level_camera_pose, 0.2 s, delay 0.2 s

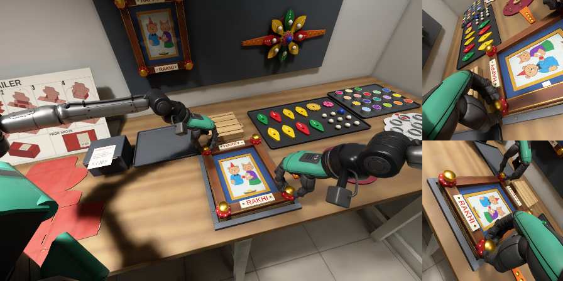R 172 419 260, 1 100 0, -68 1 73, 17, tips 16 29 124, 25 60 125, 7 62 125, -10 42 57, -22 42 51. L -48 419 434, 0 100 0, -90 0 -44, 17, tips 14 -29 124, 25 -61 126, 5 -61 125, -10 -42 57, -22 -41 51. Base. Head 30 35. Camera 479, -5 67 74, 100 7 0
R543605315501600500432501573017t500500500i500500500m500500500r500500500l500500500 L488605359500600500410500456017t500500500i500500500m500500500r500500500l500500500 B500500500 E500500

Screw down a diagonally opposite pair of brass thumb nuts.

R543605315501600499477501597002t501521493i497490497m499490496r500501499 L488605358500600500400500507002t503474490i497515494m500510495
